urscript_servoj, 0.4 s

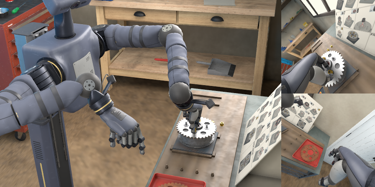R joints 119 81 -101 127 77 -76 48, 459 -324 1102, 0 0 -100, 100 0 0, 56, tips 15 -1 125, 15 95 126, 6 44 74, -10 40 65, -22 39 59. L joints 101 -1 -113 71 92 -105 153, 551 40 971, 0 0 -100, -7 -100 0, 4, tips 15 -33 125, 16 -60 125, 6 -43 74, -10 -40 66, -21 -39 60. Torso joints 697. Base. Camera 939 -1207 1826, -38 79 -48, 91 42 -4
servoj([2.0852, 1.4101, -1.7637, 2.2182, 1.3511, -1.3261, 0.8383]) # right
rq_move(107) # right
set_thumb([0.015, -0.001, 0.125]) # right
set_index([0.015, 0.095, 0.126]) # right
set_middle([0.006, 0.044, 0.074]) # right
set_ring([-0.010, 0.040, 0.065]) # right
set_little([-0.022, 0.039, 0.059]) # right
servoj([1.7667, -0.0130, -1.9750, 1.2438, 1.6141, -1.8407, 2.6743]) # left
rq_move(245) # left
set_thumb([0.015, -0.033, 0.125]) # left
set_index([0.016, -0.060, 0.125]) # left
set_middle([0.006, -0.043, 0.074]) # left
set_ring([-0.010, -0.040, 0.066]) # left
set_little([-0.021, -0.039, 0.060]) # left
set_torso([0.697])
set_base([0.000, 0.000, 0.0000])

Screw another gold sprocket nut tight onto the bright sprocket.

servoj([2.0844, 1.4085, -1.7642, 2.2190, 1.3497, -1.3258, 0.8406]) # right
rq_move(106) # right
set_index([0.015, 0.096, 0.126]) # right
set_middle([0.006, 0.044, 0.073]) # right
set_ring([-0.010, 0.040, 0.066]) # right
set_little([-0.021, 0.038, 0.059]) # right
servoj([1.8032, 0.0305, -2.0008, 1.3857, 1.5244, -1.7458, 2.5383]) # left
rq_move(255) # left
set_thumb([0.016, -0.043, 0.122]) # left
set_index([0.017, -0.052, 0.123]) # left
set_middle([0.006, -0.043, 0.072]) # left
set_ring([-0.010, -0.040, 0.064]) # left
set_little([-0.021, -0.039, 0.058]) # left
set_base([0.000, 0.000, 0.0001])
